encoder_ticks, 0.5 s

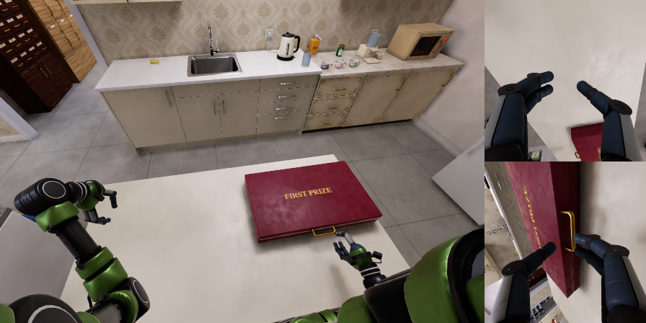R joints 79 -21 103 91 -84 81, 341 -429 129, 77 7 -64, -64 -6 -77, 27, tips 0 -23 145, 12 22 147, -12 22 146. L joints 37 14 119 33 -104 142, 472 443 290, 0 0 -100, 95 -30 0, 35, tips 0 27 145, 12 -26 147, -12 -26 147. Torso joints 726. Base. Head -6 49. Camera 110 -7 929, 65 -7 -75, -10 -100 0
2950,1805,3218,3086,1088,2974,27,0,-23,145,12,22,147,-12,22,146,2468,2202,3398,2418,870,3662,35,0,27,145,12,-26,147,-12,-26,147,726,0,0,2048,1984,2603

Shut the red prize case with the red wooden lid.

2888,1868,3371,2912,1077,3203,73,0,-45,146,12,45,147,-12,45,146,2468,2202,3398,2418,870,3662,36,0,27,145,12,-26,147,-12,-27,147,726,0,0,2048,1984,2603
